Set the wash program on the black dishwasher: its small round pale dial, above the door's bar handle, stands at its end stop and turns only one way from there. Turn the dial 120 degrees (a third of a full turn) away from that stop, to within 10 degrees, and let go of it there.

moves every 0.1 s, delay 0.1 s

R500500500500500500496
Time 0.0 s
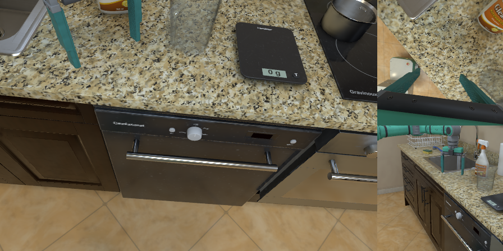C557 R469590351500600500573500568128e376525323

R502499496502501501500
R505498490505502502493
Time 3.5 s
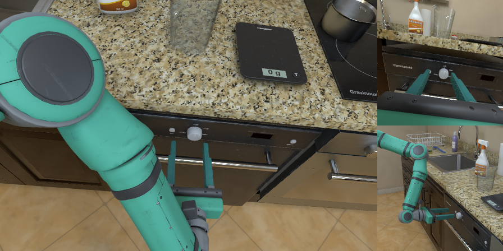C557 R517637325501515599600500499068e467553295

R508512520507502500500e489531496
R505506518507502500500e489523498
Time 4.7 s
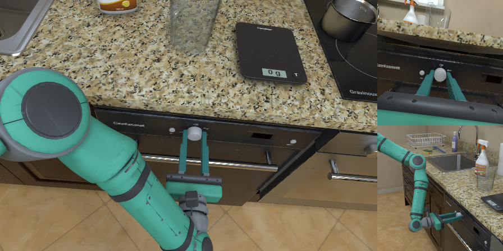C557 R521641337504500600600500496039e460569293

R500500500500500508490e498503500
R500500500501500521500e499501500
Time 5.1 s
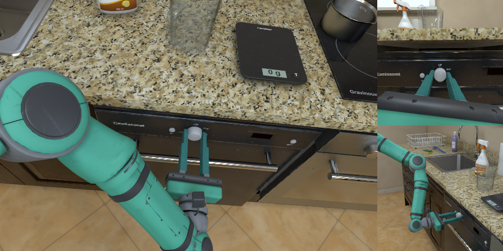C557 R521641337504500600597523496039e459569293

R501500500501500551500e520483492
R501500500502500552500e520484490
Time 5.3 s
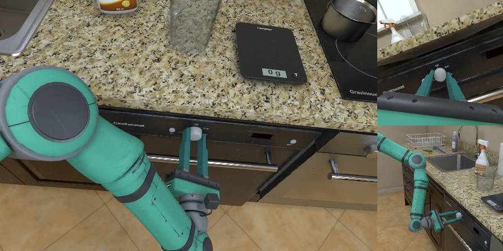C557 R521641337504500600582556497039e463566292

R501500500502500552500e520485489
R501500500502500552500e514490491
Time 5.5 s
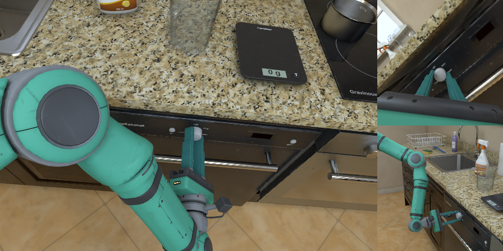C557 R521641337504500600554584498039e467562290

R501500500502500552500e506496496
R500500500502500552500e502499499
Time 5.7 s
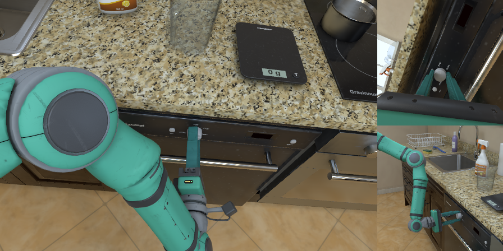C557 R521641337504500600506600500039e471560288

R501500501501500546500e500500500
R500501501501500537500e500501500
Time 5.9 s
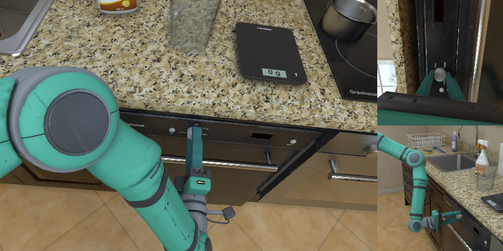C557 R521641337504500600478597501039e471560288

R500501501501500524500e500501500
R500501500500500510500
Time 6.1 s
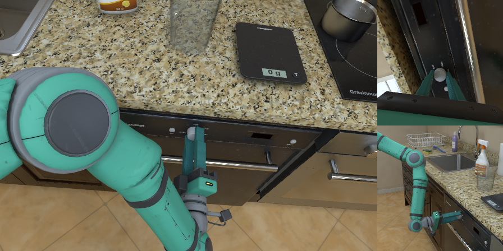C557 R521641337504500600454589502039e471560288

R500501501
hold
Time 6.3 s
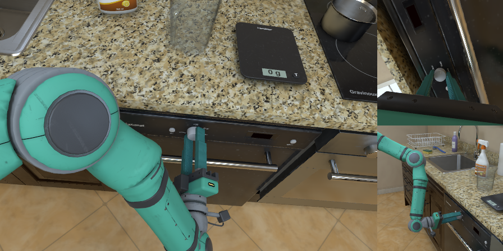C557 R521641337504500600450587502039e471560288

R502501499500501499529
R501501500
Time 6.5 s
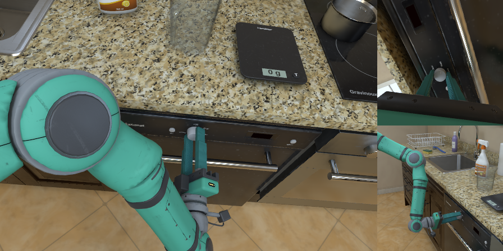C557 R521641337503500600450586502039e471560287

hold
R499499501500500500500
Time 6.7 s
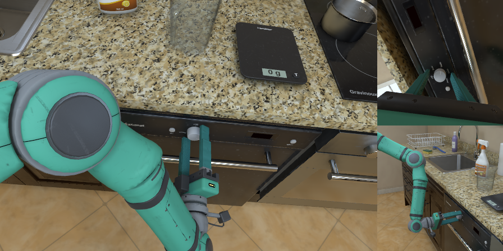C557 R521642337504500600450587502068e471560287

hold
R500500494e498502501
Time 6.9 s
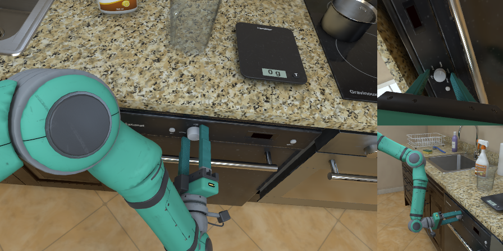C557 R521641337504500600450587502068e471560287

R499500485e495507502
R499500474e497508499
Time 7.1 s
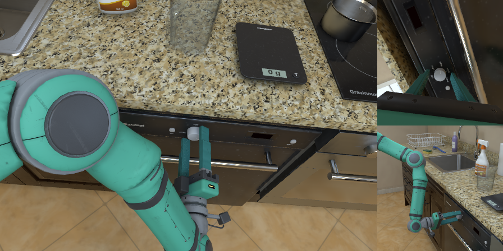C557 R521641334504500600450587502068e470561288

R499500463e504507492
R500500458500500500500e519498481
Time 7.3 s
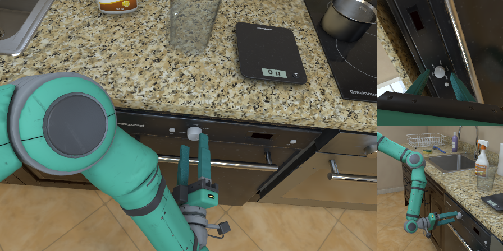C557 R520641328504500600450587502068e470562288

R500500458e531489471
R500499470e525490475
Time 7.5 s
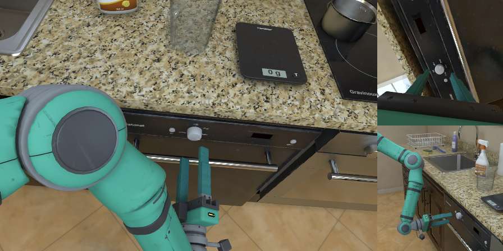C557 R520642319504501600450587502068e473562284

R500500488e511496488
hold
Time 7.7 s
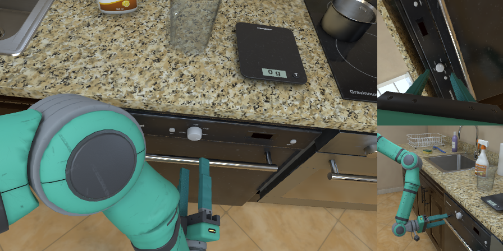C557 R520642313504500600450587502068e479560278

hold
R500500500
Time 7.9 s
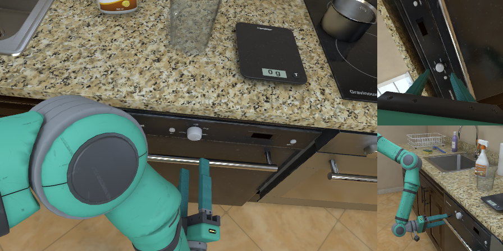C557 R520642313504500600450587502068e480559277

hold
hold
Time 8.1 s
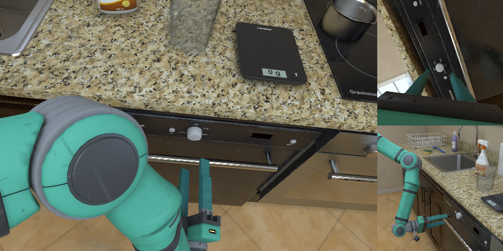C557 R520642313504500600450587502068e480559277

hold
hold
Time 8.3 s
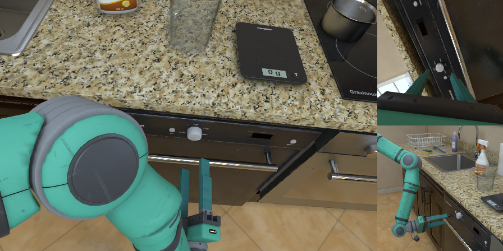C557 R520642313504500600450587502068e480559277

hold
hold
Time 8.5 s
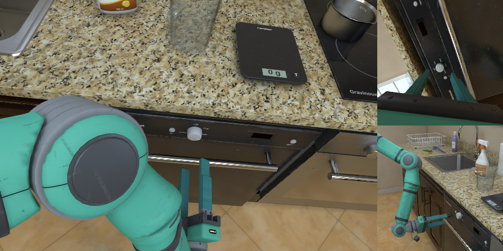C557 R520642313504500600450587502068e480559277

hold
hold
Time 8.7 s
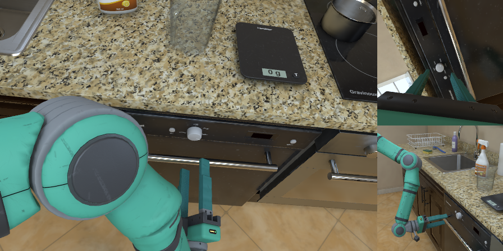C557 R520642313504500600450587502068e480559277

done
